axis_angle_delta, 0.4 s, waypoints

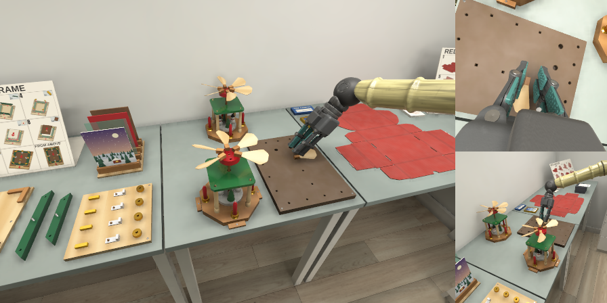R 765 -129 74, -22 50 -84, 92 40 0, 23. Camera 134 14 574, 74 13 -66, 17 -99 0

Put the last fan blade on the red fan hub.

position: 0.0 0.0 -2.4; rotation: -0.38 -0.77 0.50 0.3
